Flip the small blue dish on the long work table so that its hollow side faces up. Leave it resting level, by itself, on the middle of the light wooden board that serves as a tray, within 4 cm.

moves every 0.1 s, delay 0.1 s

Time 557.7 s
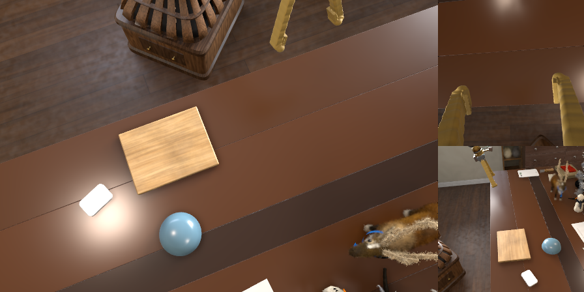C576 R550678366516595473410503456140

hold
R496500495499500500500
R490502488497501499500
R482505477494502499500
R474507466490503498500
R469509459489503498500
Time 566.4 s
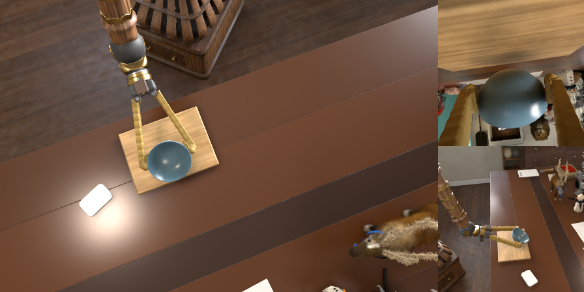C576 R460723295533534412594500535116

R496508511
R496506512
R496504512
R496504512
R496504511
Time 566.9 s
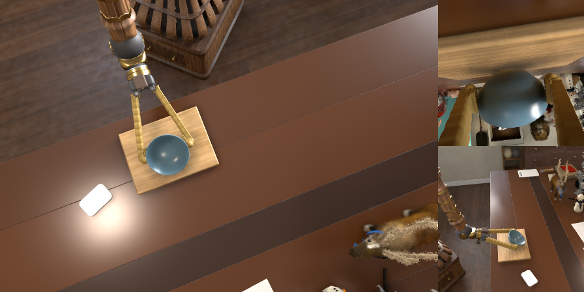C576 R458727300533534412594500535116

R496506510
R496507510
R496508509
R497507508
R498506508
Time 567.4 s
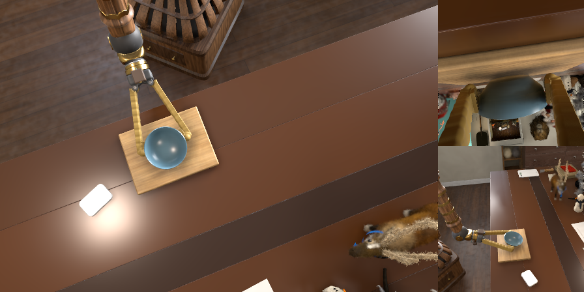C576 R455730306533534412594500535115

R498504507
R499502504
hold
hold
R500500500500500500526
hold
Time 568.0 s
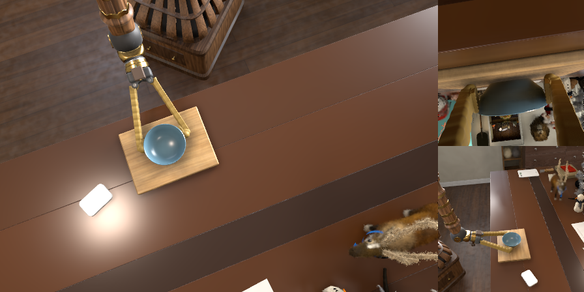C576 R455732308533534412594500535114

hold
hold
hold
hold
hold
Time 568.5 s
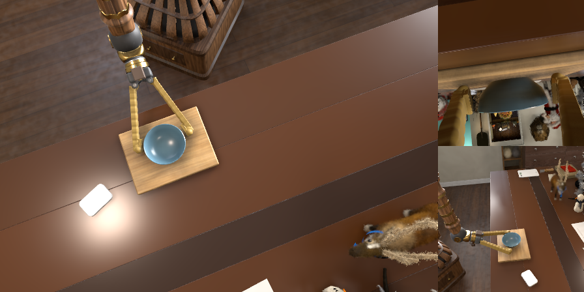C576 R455732308533534412594500535140

hold
R500498500
R500494501501500500500
R499488502503500501500
R498478505507500502500
R498469507510501504500
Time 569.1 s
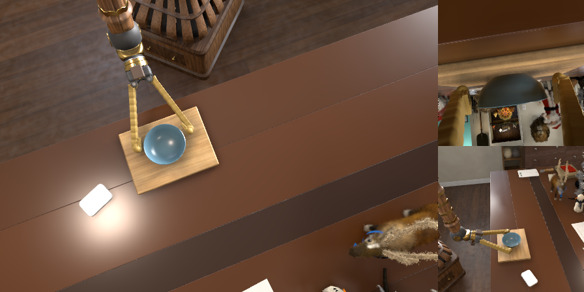C576 R455730309533536413594500535140

R497466510512503505500
R496468511514505505500
R494471511514508504500
R494474511513510503500
R496477512512509503500
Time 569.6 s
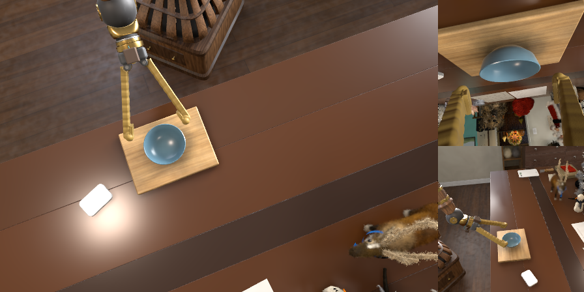C576 R452712314522557421596500526140

R496478513512508503500
R497482511510505502500
R497488507507503501500
R497495503504501501500
R499498501
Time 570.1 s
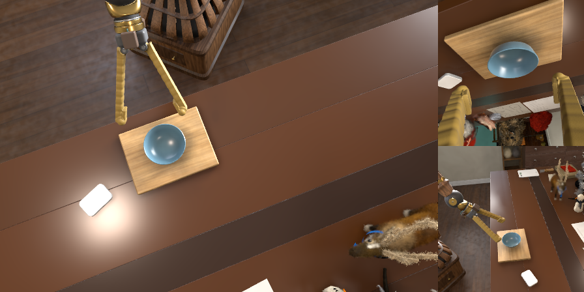C576 R450703319512570430599500516140

hold
hold
hold
hold
hold
